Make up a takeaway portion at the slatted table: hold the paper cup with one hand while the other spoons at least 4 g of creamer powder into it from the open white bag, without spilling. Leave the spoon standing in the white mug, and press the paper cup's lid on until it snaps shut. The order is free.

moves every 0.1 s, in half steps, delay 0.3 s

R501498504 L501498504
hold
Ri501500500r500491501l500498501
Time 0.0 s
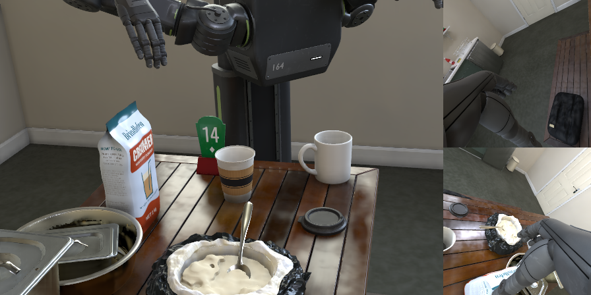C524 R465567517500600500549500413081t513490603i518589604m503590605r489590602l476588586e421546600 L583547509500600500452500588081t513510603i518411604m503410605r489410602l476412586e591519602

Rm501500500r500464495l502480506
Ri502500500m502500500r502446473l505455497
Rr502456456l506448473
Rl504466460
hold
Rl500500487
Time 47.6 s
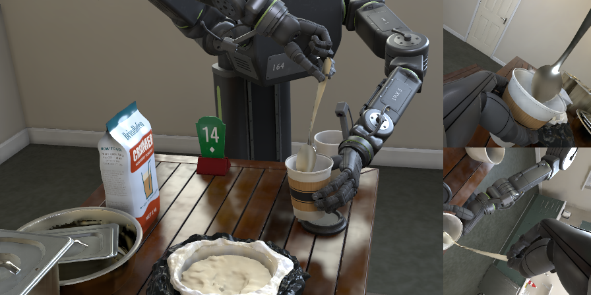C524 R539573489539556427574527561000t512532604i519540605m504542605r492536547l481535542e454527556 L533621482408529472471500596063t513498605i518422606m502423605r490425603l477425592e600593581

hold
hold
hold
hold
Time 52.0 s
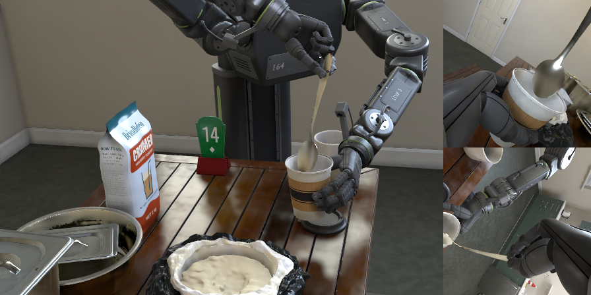C524 R541569490539557427574527561000t512532604i519540605m505542605r492536547l481535542e455525557 L533621482408529472471500596063t513498605i518422606m503423605r490425603l477425592e601593581

R534454523515494503500t506530483e527496485 L470482581500488500500e546568536
R535468527519492502500e523508476 L456476599500486500500e534576539
R536480531521490503500e522514470 L444474610500482500500e519570537
R538492538523490503500e522512472 L431476615498480500500e499564529
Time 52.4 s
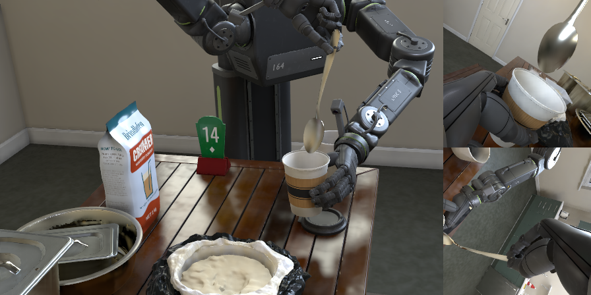C524 R544560492540559430573525563000t512532604i519540605m505542605r492536547l481535542e460522558 L531620487409530470468500595063t513498605i518422606m503423605r490425603l477425592e606600584

R541506550526488504500e522512472 L422480615499478502500e477560524
R546518563528488504500e519514475 L418490612499480502500t502491500e457562518
R549530575528488504500e519512477 L414502607499480502500e441562518
R551540585530486503500 L417522594499484502500e433562520
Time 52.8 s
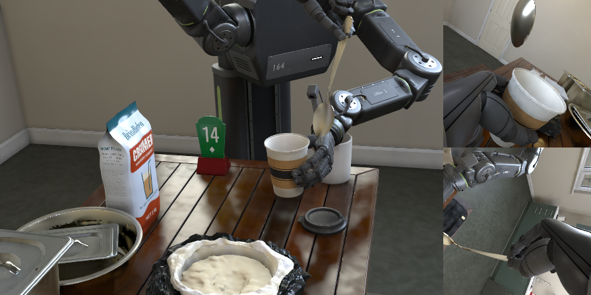C524 R550557496542567439569519569000t512532604i519540605m505542605r492536547l481535542e463524554 L522618503413531461459500591063t513498605i518422606m503423605r490425603l477425592e608610589

R551544593530486503500 L423538582499486502500
R548548600528488504500 L435554565500490502500
R545552602525488502500e510514481 L450564551500492502500
R537556602523490503500e504518481 L467568535
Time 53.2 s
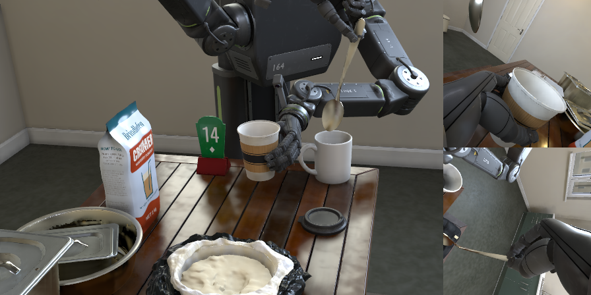C524 R558563509544577455564508577000t512532604i519540605m505542605r492536547l481535542e465525552 L508619519418530452449500586063t514497605i518422606m503423605r490425603l477425592e599620592

R527562596519490502500e500520482 L478564522
R516570585515494503500e496520484 L489552513500500500500t499491500
R506578570511494502500e494522485 L494540508
R498586552508496500500 L499524504e493514514
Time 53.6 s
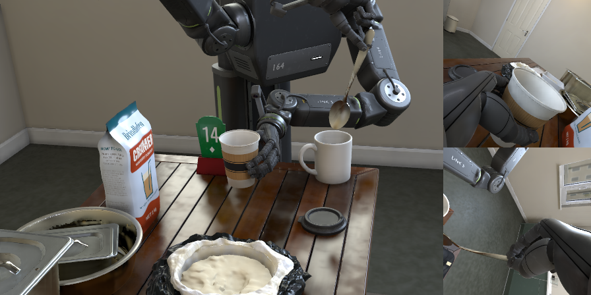C524 R564571523545583466560501580000t512532604i519540605m505542605r492536547l481535542e467526550 L502628525419529449446500584063t514497605i518422606m503423605r490425603l477425592e593627597

R491592533 L500514502e496510509
R492592518
R495590512
R497578507
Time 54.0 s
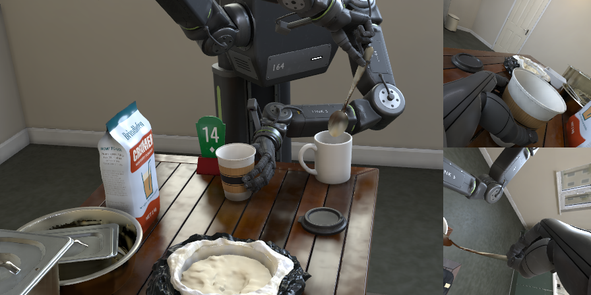C524 R565583533545585472558496582000t512532604i519540605m505542605r492536547l481535542e466530547 L501634526419529449447499585063t513498604i518422606m503423605r490425603l477425592e591630599

R499566506 L501498504
R499546504
R499532504
hold
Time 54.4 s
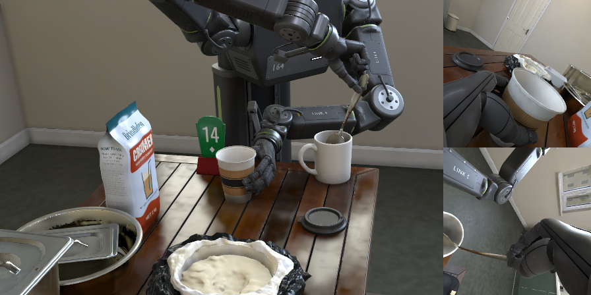C524 R564598535546585473557495582000t512532604i519540605m505542605r492536547l481535542e466534543 L501635526419529449447499585063t513498604i518422606m503423605r490425603l477425592e591630599

R500508502
hold
hold
hold
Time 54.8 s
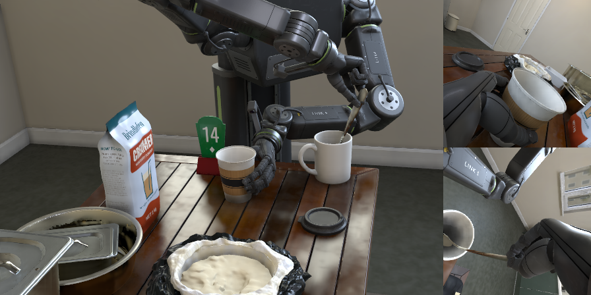C524 R564602535546585473557495582000t512532604i519540605m505542605r492536547l481535542e467536542 L501635526419529449447499585063t513498604i518422606m503423605r490425603l477425592e591630600

hold
hold
Rt507530483
hold
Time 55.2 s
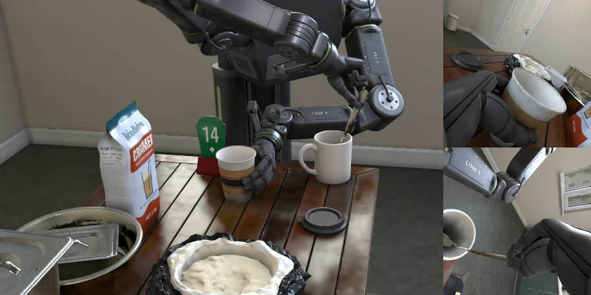C524 R564602535546585473557495582000t512532604i519540605m505542605r492536547l481535542e467536542 L501635526419529449447499585063t513498604i518422606m503423605r490425603l477425592e591630600

hold
hold
hold
hold
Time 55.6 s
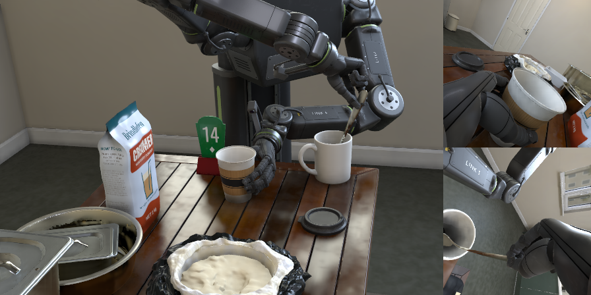C524 R564602535546585473557495582000t512532604i519540605m505542605r492536547l481535542e467536542 L501635526419529449447499585063t513498604i518422606m503423605r490425603l477425592e591630600

hold
hold
hold
Lt501491500
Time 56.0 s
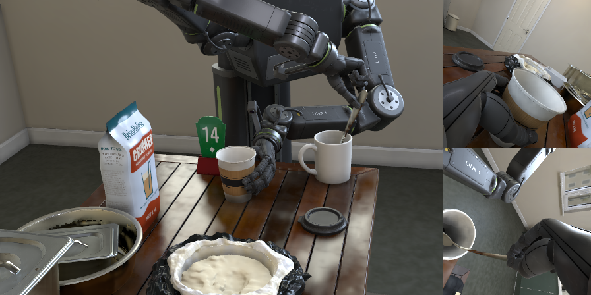C524 R564602535546585473557495582000t512532604i519540605m505542605r492536547l481535542e467536542 L501635526419529449447499585063t513498604i518422606m503423605r490425603l477425592e591630600

hold
hold
hold
hold
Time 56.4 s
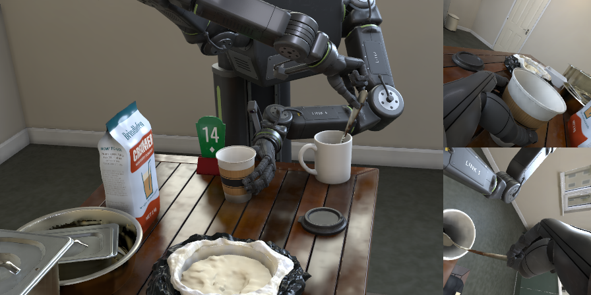C524 R564602535546585473557495582000t512532604i519540605m505542605r492536547l481535542e467536542 L501635526419529449447499585063t513497604i518422606m503423605r490425603l477425592e591630600

hold
hold
hold
hold
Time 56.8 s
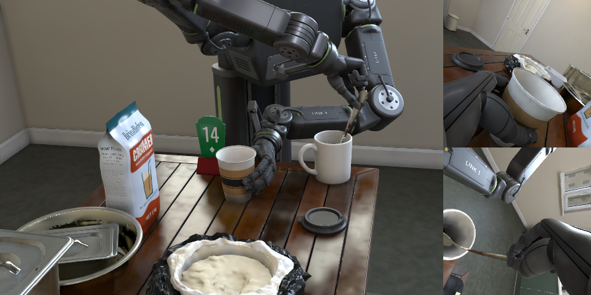C524 R564602535546585473557495582000t512532604i519540605m505542605r492536547l481535542e467536542 L501635526419529449447499585063t513497604i518422606m503423605r490425603l477425592e591630600

hold
hold
hold
hold
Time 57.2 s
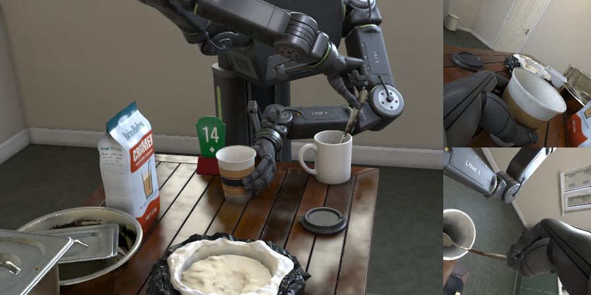C524 R564602535546585473557495582000t512532604i519540605m505542605r492536547l481535542e467536542 L501635526419529449447499585063t513497604i518422606m503423605r490425603l477425592e591630600

hold
hold
hold
hold
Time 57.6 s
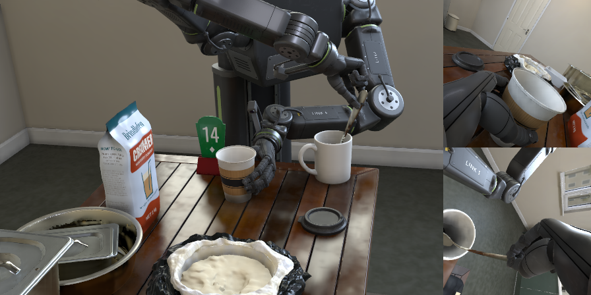C524 R564602535546585473557495582000t512532604i519540605m505542605r492536547l481535542e467536542 L501635526419529449447499585063t513497604i518422606m503423605r490425603l477425592e591630600

hold
hold
hold
hold
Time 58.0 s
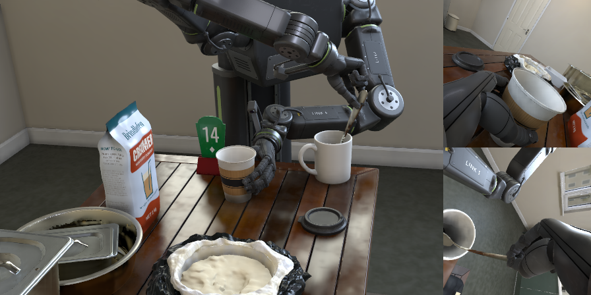C524 R564602535546585473557495582000t512532604i519540605m505542605r492536547l481535542e467536542 L501635526419529449447499585063t513497604i518422606m503423605r490425603l477425592e591630600

hold
hold
hold
hold
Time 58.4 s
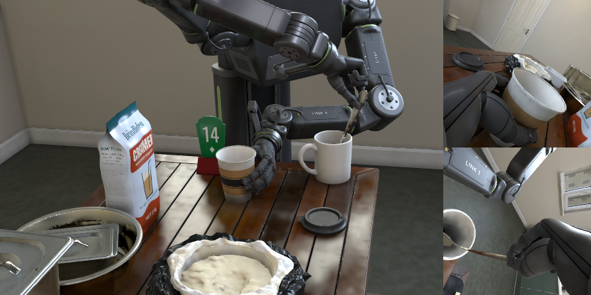C524 R564602535546585473557495582000t512532604i519540605m505542605r492536547l481535542e467536542 L501635526419529449447499585063t513497604i518422606m503423605r490425603l477425592e591630600

hold
hold
hold
hold
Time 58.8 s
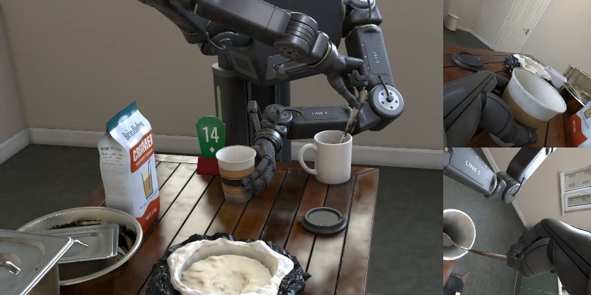C524 R564602535546585473557495582000t512532604i519540605m505542605r492536547l481535542e467536542 L501635526419529449447499585063t513497604i518422606m503423605r490425603l477425592e591630600

hold
hold
hold
hold
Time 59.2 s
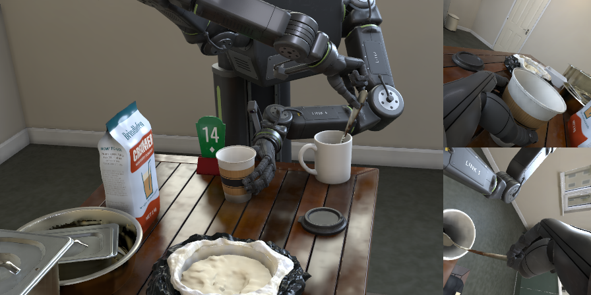C524 R564602535546585473557495582000t512532604i519540605m505542605r492536547l481535542e467536542 L501635526419529449447499585063t513497604i518422606m503423605r490425603l477425592e591630600

hold
hold
hold
hold
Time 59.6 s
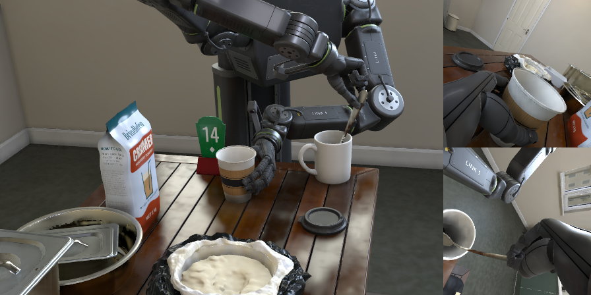C524 R564602535546585473557495582000t512532604i519540605m505542605r492536547l481535542e467536542 L501635526419529449447499585063t513497604i518422606m503423605r490425603l477425592e591630600

hold
hold
hold
hold
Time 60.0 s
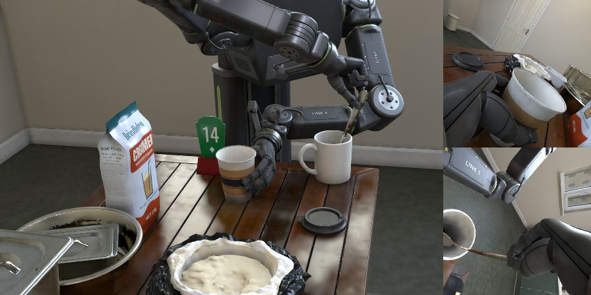C524 R564602535546585473557495582000t512532604i519540605m505542605r492536547l481535542e467536542 L501635526419529449447499585063t513497604i518422606m503423605r490425603l477425592e591630600

R501500504
R501502504t505524489i496486493m499491495
Rt502509497i499495498m500497498
R500504502t500499500i500501500m500501500
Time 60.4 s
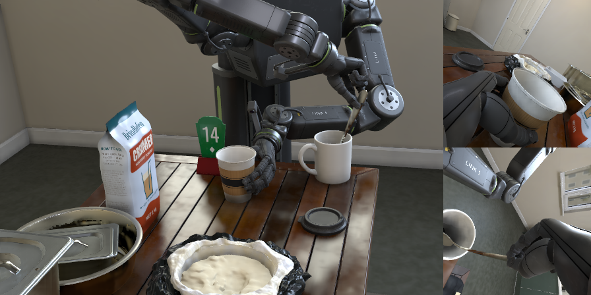C524 R564602535546585473557495582000t512532604i519540605m505542605r492536547l481535542e467536542 L501635526419529449447499585063t513497604i518422606m503423605r490425603l477425592e591630600

Rt500499500
R500502502t500498500i500501500m500502500
Rt500498500i500502500m500502500
Rt500495500i501507500m501507500r500499501l500500501
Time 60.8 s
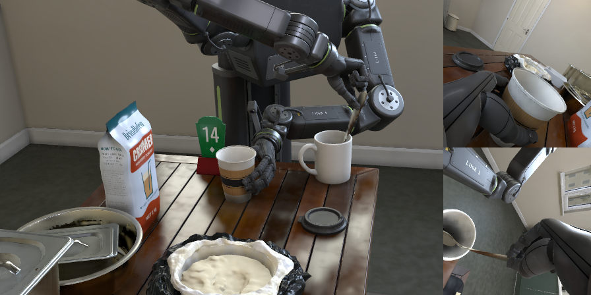C524 R564603535546585473557495582000t512531604i520542605m504543605r492536547l481535542e467536542 L501635526419529449447499585063t513497604i518422606m503423605r490425603l477425592e591630600

R499498504t500490500i500514500m501512500l501498502
R497492505500502502500t500485500i500516500m501517500r500500504l500499503
R494482508503504503500t501483500i500520500m501519500r500499504l501498505
R490470509503508503500t501482500i500520500m500519500r500499506
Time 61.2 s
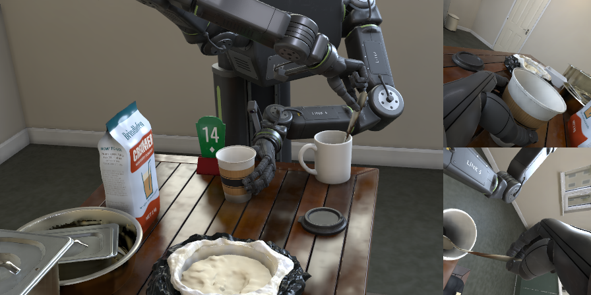C524 R564603535546585473557495582008t512527604i520546605m504548605r492536547l481535543e467536542 L501635526419529449447499585063t513497604i518422606m503423605r490425603l477425592e591630600

R486458511505510505500t500481500i500520500m500518500l500500503
R480450511508514506500t500482500i500519500m500518501r500499504l500500502
R471452501512518509500t500485499i500516499m500517500
R462460486515522511500m500511500
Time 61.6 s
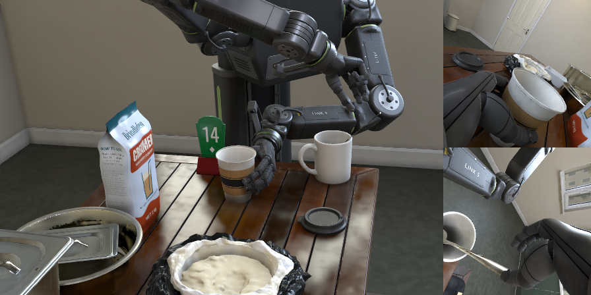C524 R563600535544586473559495580050t513507604i520570606m505570605r492534553l482533548e466534544 L501635526419529449447499585063t513497604i518422606m503423605r490425603l477425592e591630600

R449476459517528512500l500500501
R438494437520532516500
R432516413521536518500e482510502
R433538401524540521500e495516489
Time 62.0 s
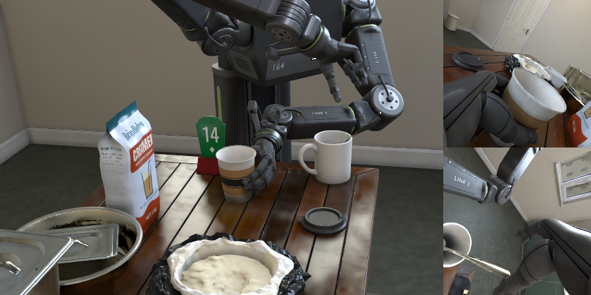C524 R558594535537589475567493574081t513490604i520588605m505589605r492533555l482533549e462530549 L501635526419529449447499585063t513497604i518422606m503423605r490425603l477425592e591630599

R444560394524542521500
R454578392525542521500
R469596394524542521500
R478606400524542521500
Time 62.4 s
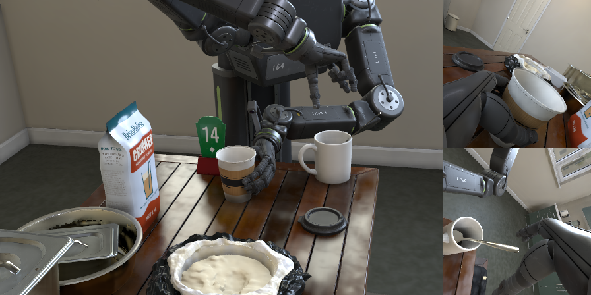C524 R547598520523595481582492557081t513490603i520588605m505590605r492533556l482533550e460532548 L501635526419529449447499585063t513497604i518422606m503423605r490425603l477425592e591630599

R487612409522540522500
R491612420521538520500
R495602437516532517500
R500588455513526511500
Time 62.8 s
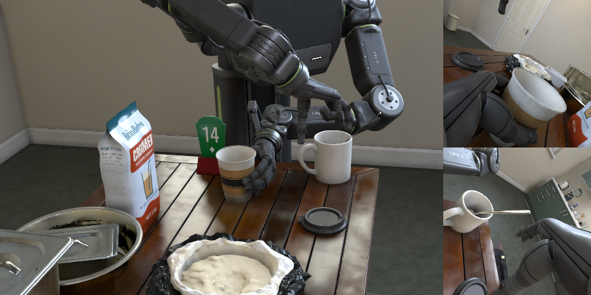C524 R542613504509599491593495537081t513490603i520588605m505590605r492533556l482533550e468537541 L501635526419529449446499584063t513497604i518422606m503423605r490425603l477425592e591630600

R501566471508518508500
R502546483505512505500
hold
R500512498500504502500
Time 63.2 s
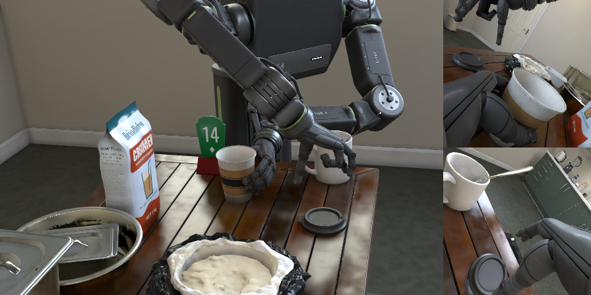C524 R541626496502600499597499523081t513490603i520588605m505590605r492533556l482533550e476544534 L501635526419529449446499584063t513497604i518422606m503423605r490425603l477425592e591630600

hold
R500500502
hold
hold
